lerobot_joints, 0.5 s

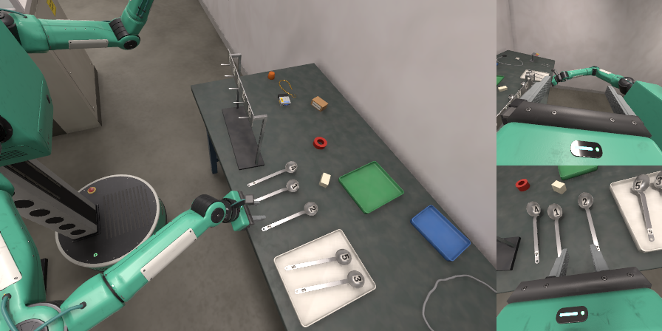R joints 49 72 -60 100 -135 41 44, 685 -497 77, 76 -3 -65, -4 -100 0, 43. L joints 68 24 -23 91 -57 78 -27, 574 71 500, -20 -98 -7, -97 20 11, 110. Torso joints 637. Base. Camera 500 -713 773, 27 47 -84, 92 -38 8
{"right_j1.pos": 49.2, "right_j2.pos": 72.3, "right_j3.pos": -59.9, "right_j4.pos": 99.5, "right_j5.pos": -135.2, "right_j6.pos": 40.9, "right_j7.pos": 43.5, "right_grip.pos": 39, "left_j1.pos": 68.1, "left_j2.pos": 23.6, "left_j3.pos": -22.9, "left_j4.pos": 91.1, "left_j5.pos": -56.8, "left_j6.pos": 78.3, "left_j7.pos": -26.9, "left_grip.pos": 100, "t1.pos": 636.7, "forward.pos": 0.0, "left.pos": 0.0, "turn_left.pos": 0.0}

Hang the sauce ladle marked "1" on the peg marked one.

{"right_j1.pos": 47.2, "right_j2.pos": 66.3, "right_j3.pos": -61.0, "right_j4.pos": 100.4, "right_j5.pos": -144.2, "right_j6.pos": 42.1, "right_j7.pos": 49.5, "right_grip.pos": 42, "left_j1.pos": 68.1, "left_j2.pos": 23.6, "left_j3.pos": -22.9, "left_j4.pos": 91.2, "left_j5.pos": -56.8, "left_j6.pos": 78.3, "left_j7.pos": -26.9, "left_grip.pos": 100, "t1.pos": 636.8, "forward.pos": 0.0, "left.pos": 0.0, "turn_left.pos": 0.0}
